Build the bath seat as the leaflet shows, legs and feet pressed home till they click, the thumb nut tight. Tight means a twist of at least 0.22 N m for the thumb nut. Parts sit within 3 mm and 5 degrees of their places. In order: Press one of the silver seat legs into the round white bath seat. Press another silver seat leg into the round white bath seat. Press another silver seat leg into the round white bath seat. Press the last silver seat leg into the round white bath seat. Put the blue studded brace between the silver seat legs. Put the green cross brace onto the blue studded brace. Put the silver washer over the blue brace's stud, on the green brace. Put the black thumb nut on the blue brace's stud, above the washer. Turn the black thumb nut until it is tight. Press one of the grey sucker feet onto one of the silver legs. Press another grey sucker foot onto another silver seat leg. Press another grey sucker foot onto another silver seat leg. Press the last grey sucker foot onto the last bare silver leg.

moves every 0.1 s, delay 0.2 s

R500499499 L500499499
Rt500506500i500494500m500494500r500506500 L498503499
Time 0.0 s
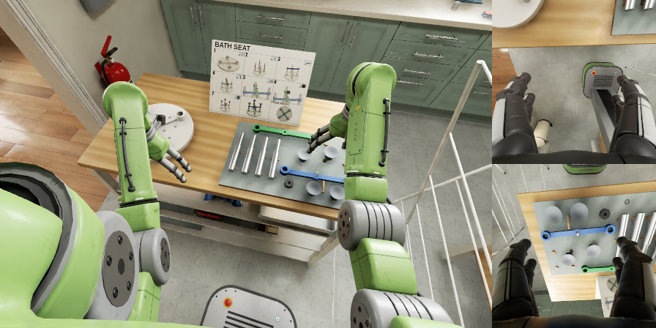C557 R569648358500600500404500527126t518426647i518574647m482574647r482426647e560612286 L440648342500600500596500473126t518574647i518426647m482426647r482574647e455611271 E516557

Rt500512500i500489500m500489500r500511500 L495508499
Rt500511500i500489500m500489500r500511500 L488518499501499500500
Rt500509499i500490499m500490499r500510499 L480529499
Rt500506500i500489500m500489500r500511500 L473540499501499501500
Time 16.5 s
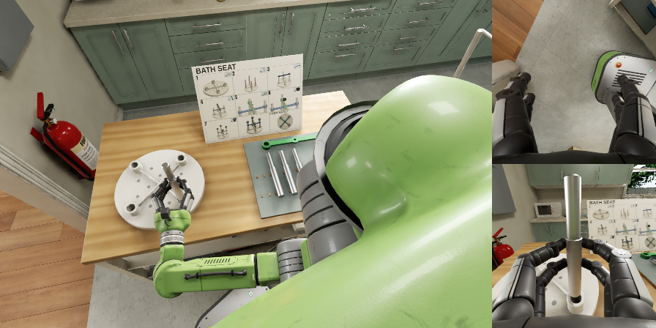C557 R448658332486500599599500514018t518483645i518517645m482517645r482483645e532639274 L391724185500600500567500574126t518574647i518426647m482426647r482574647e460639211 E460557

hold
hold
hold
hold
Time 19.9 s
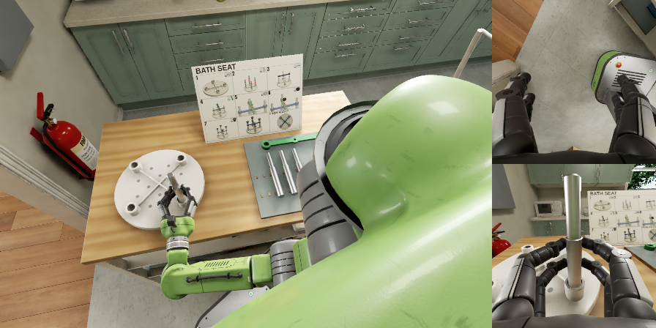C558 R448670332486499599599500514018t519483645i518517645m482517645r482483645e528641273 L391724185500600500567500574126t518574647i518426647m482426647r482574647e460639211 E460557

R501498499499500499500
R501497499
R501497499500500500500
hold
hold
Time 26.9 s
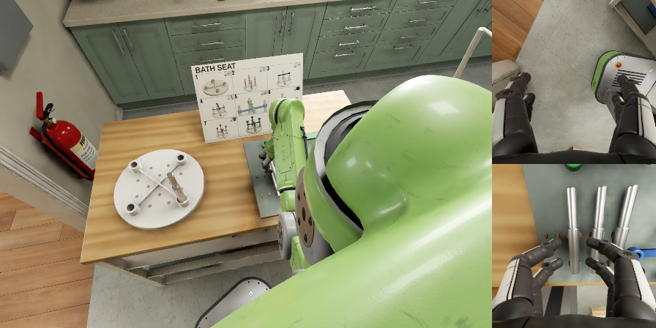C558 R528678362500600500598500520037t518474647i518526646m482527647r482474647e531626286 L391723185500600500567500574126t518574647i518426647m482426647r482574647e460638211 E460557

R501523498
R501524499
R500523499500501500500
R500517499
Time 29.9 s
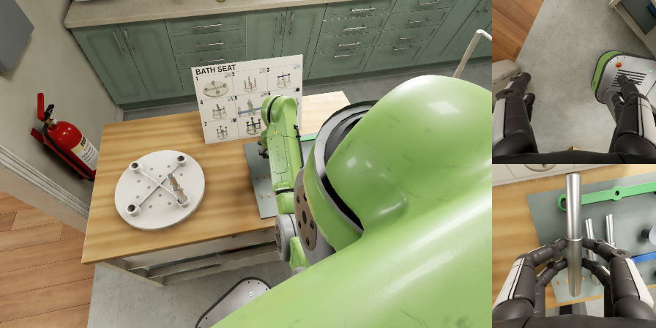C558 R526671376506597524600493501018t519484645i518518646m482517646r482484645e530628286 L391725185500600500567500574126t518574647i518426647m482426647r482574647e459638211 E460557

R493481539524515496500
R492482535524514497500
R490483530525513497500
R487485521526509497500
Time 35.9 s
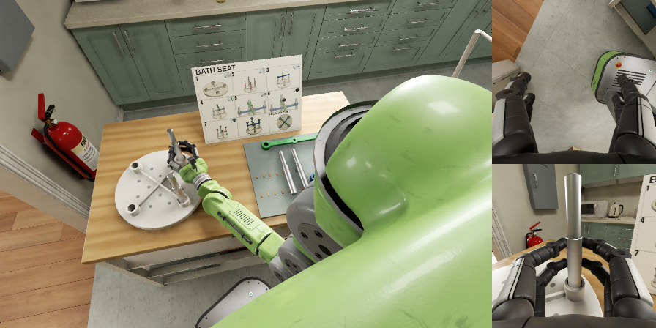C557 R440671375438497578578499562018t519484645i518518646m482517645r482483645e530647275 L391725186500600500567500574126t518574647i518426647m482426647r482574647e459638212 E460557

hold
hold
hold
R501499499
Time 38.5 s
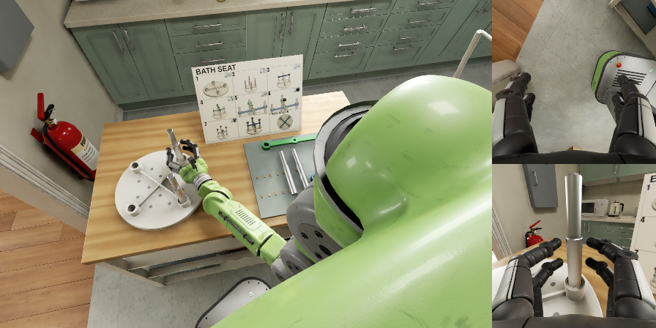C558 R441671374438499578578499562037t519474646i518527647m482527646r482474647e532647273 L391725185500600500567500574126t518574647i518426647m482426647r482574647e459638211 E460557

R518493485498506498500i500499500r500501500
R522492486498510497500r500499500
R523493488497513496500r500499500
R524493491495516494500r500499500
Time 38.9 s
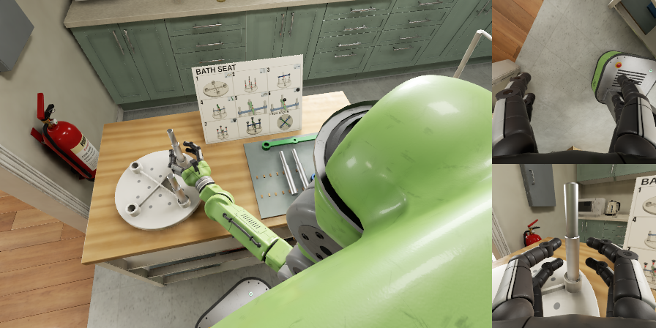C558 R446669370441501581581499559037t519474646i518527647m482527646r482474647e537647269 L391725185500600500567500574126t518574647i518426647m482426647r482574647e459638211 E460557

R528494492493520493500
R532494493492524491500i500501500
R534494494491525490500r500501500e500494506 Le500501500
R536493499489524490500
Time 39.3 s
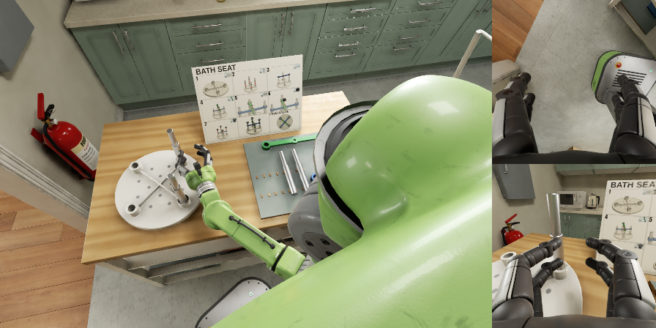C557 R456667366461510591592495540036t519474646i518526646m482527646r482473647e543645266 L391725185500600500567500574126t518574647i518426647m482426647r482574647e459638211 E460557

R539492509485521491500
R541491520481518492500
R543490531477513492500
R545490539474510493500
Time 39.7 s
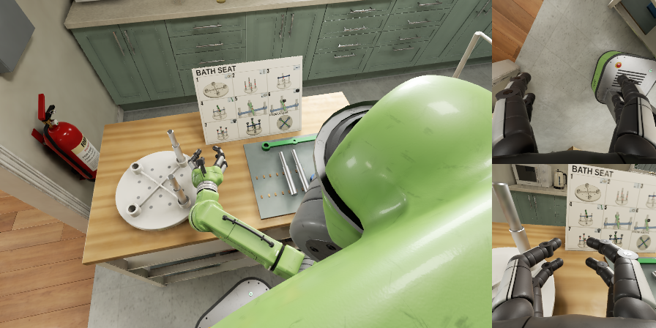C557 R472666366494529595598486511037t519474646i518527647m482527646r482474647e542644268 L391726185500600500567500574126t518574647i518426647m482426647r482574647e459639211 E460557

R547489543473509494500
R547489541473509495500
R547492534473507496500
R548497523474505497500
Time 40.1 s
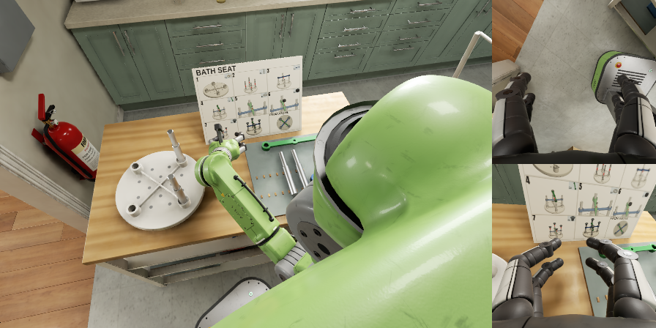C557 R490663380512560579598478502037t519474646i518527647m482527646r482474647e532643274 L391726185500600500567500574126t518574647i518426647m482426647r482574647e459639211 E460557

R550504504475502500500
R550510486475500503500
R550515472476498506500
R550518465476497507500
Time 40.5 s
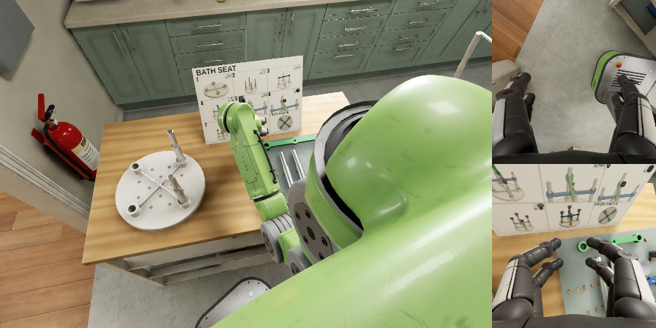C558 R510663388518584551597476505037t519474646i518527647m482527646r482474647e526638289 L391726185500600500567500574126t518574647i518426647m482426647r482574647e460639211 E460557

R549521462477497507500
R545522465478497507500
R537522471482498506500
R528520479486499504500
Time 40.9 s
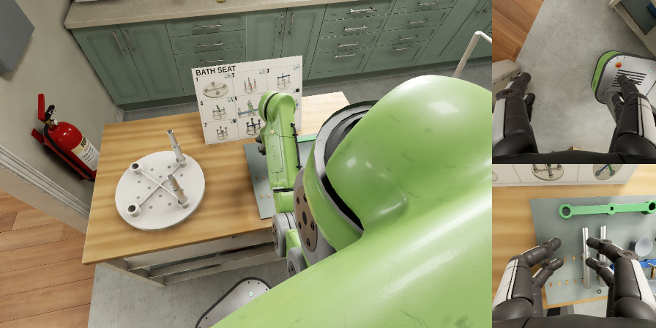C558 R529671375507598521598489516037t519474646i518527647m482527646r482474647e530635290 L391726185500600500567500574126t518574647i518426647m482426647r482574647e459639211 E460557

R516515487492499502500
R508509494496499500500
R503505497
hold
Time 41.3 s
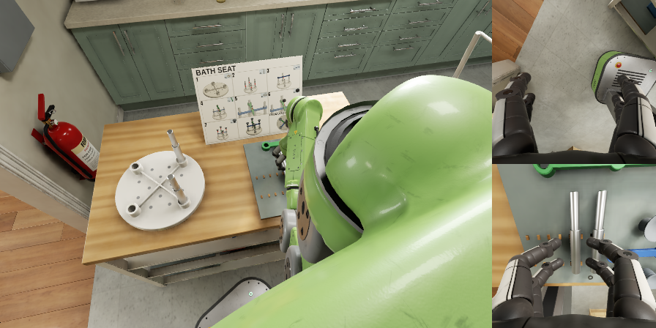C558 R540679365499600501598500520037t519474646i518527647m482527646r482474647e533634290 L391725185500600500567500574126t518574647i518426647m482426647r482574647e459639211 E460557

hold
R501503499
R501508499
R500516499500501500500
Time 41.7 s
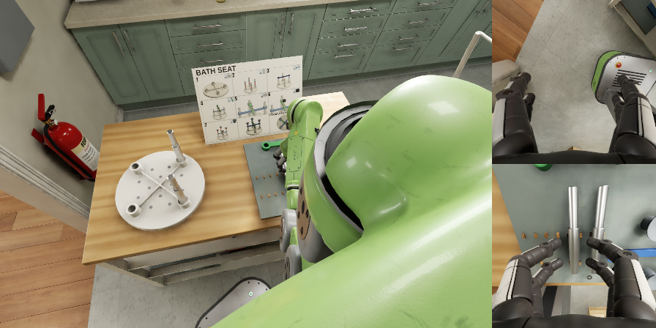C558 R541680365500600500598500520037t519474646i518527647m482527646r482474647e533634290 L391726185500600500567500574126t518574647i518426647m482426647r482574647e459639211 E460557

R500522499
R500524499
R501522500501500500500
R501516500
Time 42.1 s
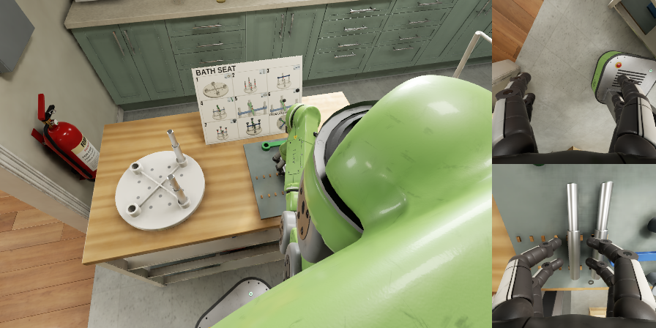C558 R541686364500600499598500519037t519474646i518527647m482527646r482474647e533636289 L391726185500600500567500574126t518574647i518426647m482426647r482574647e459639211 E460557

R501510499
R500504499
hold
Rt499500501m500500501
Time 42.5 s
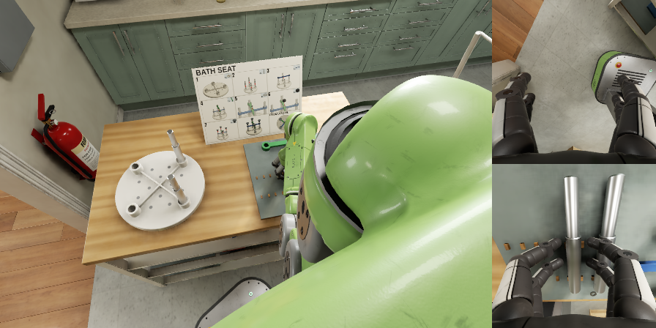C558 R541694365500600500598500519037t519474646i518526646m482526646r482474647e533638288 L391725185500600500567500574126t518574647i518426647m482426647r482574647e459639211 E460557

Rt499501500i500498500m500498500r500503500
Rt500507500i500492500m500493500r500508500
Rt500512500i500489500m500488500r500512500
Rt500511500i500489500m500489500r500510500
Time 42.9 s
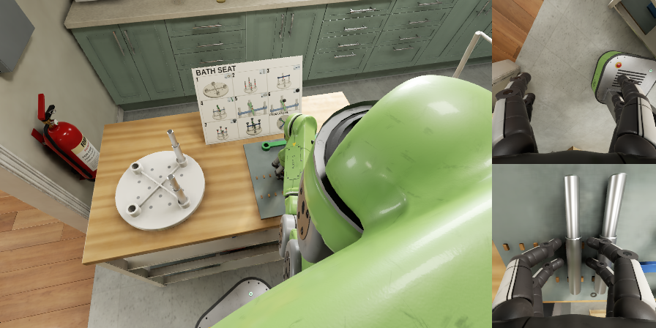C558 R541694364500600500598500519033t518476646i518524646m482525646r482477647e533638288 L391726185500600500567500574126t518574647i518426647m482426647r482574647e459639211 E460557

Rt500506498i500489497m500489497r500511497
Rt500516492i500474488m500475488r500526487
Rt500527485i500461476m500461476r500539475
Rt500528484i500460474m500460474r500541473
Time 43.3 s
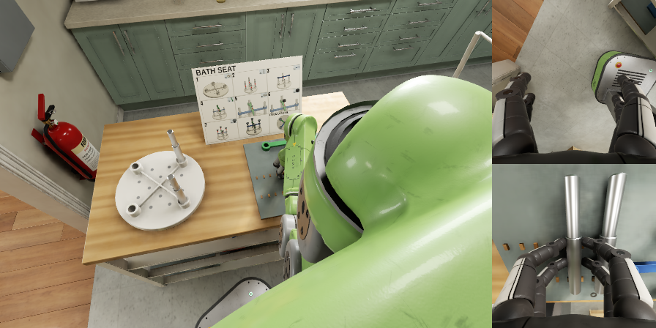C558 R541694365500600500598500519020t518482647i518518647m482518647r482482647e533638288 L391726185500600500567500574126t518574647i518426647m482426647r482574647e459639211 E460557

Rm500460475r500540474
Rt500527485i500460475r500540475
hold
hold
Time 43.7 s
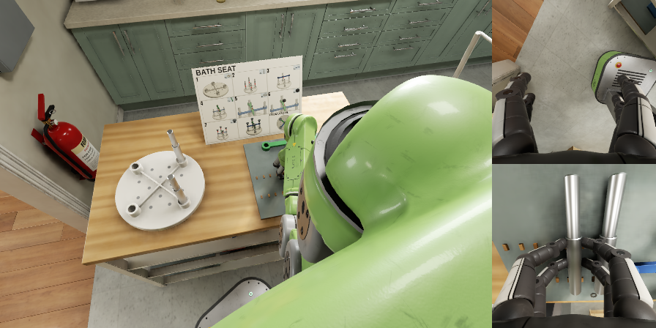C558 R541694364500600500598500519018t518484645i518517646m482517646r482484646e533638288 L391725185500600500567500574126t518574647i518426647m482426647r482574647e459639211 E460557

hold
hold
R500499498
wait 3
R500495500
R500488500
R498476500500500499500
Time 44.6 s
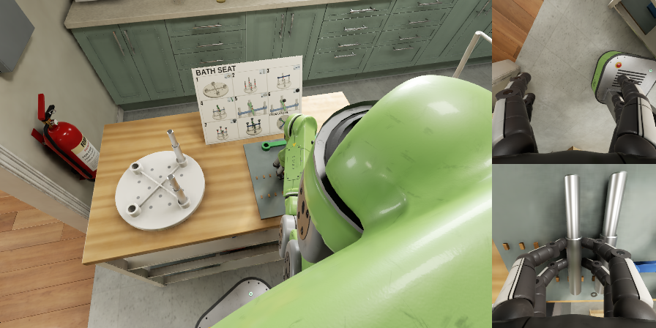C558 R541694364500600500598500519018t518484645i518517646m482517646r482484646e533638288 L391726185500600500567500574126t518574647i518426647m482426647r482574647e459639211 E460557

R495467500501500498500
R485461503502500495500
R473460505503501492500
R459462508505501487500
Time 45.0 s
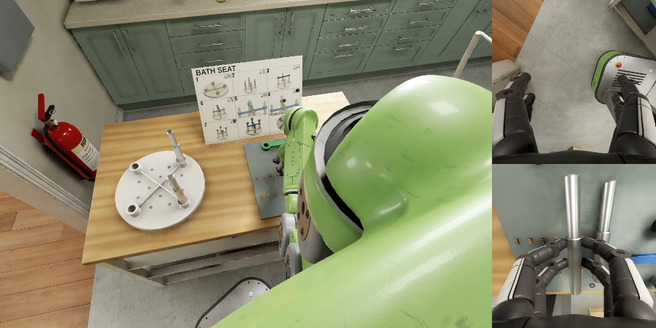C558 R540685364502600501598498519018t518484645i518517646m482517646r482484646e533636288 L391725185500600500567500574126t518574647i518426647m482426647r482574647e459639211 E460557

R449467508506501484500
R444469508507501485500
R444469506508500488500
R445470502510498495500
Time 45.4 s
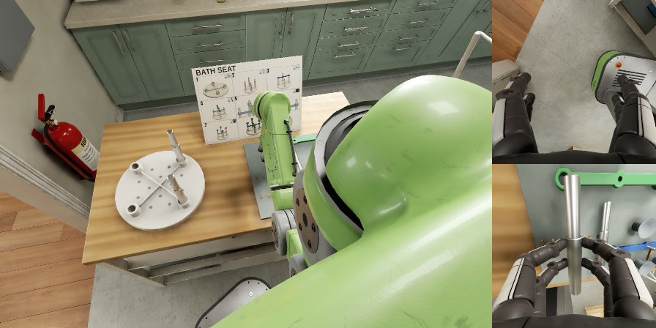C558 R525670368519598508596480517018t518484645i518517646m482517646r482484646e528632291 L391725185500600500567500574126t518574647i518426647m482426647r482574647e459639211 E460557

R446470496511495502500
R447470491512491510500
R447470487512489514500
R448471486513489516500
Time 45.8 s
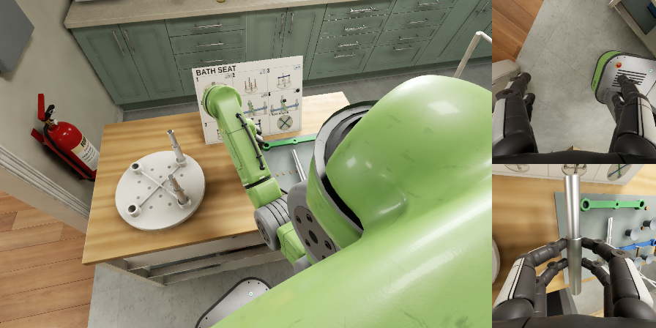C558 R502657369527594522594469516018t518484645i518517646m482517646r482484646e521627293 L391726185500600499567500574126t518574647i518426647m482426647r482574647e460639211 E460557

R448471486513488517500
R447471487513488517500
R447471487513488517500
R447472488513488517500t500526486m500460474
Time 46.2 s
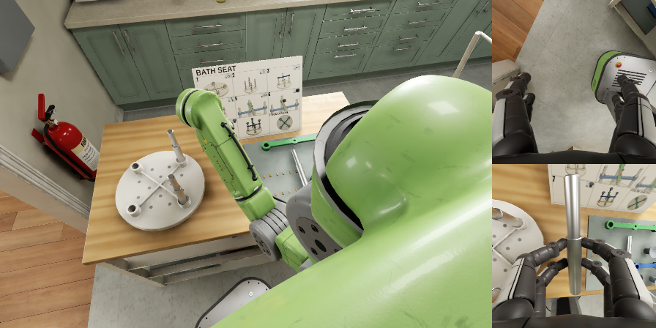C558 R476644364499590544595487528018t518484645i518517646m482517646r482484646e518631288 L391726185500600500567500574126t518574647i518426647m482426647r482574647e459639211 E460557

R448472487514488517500
R449475486514488517500
R450481484515489516500
R454494479516491515500
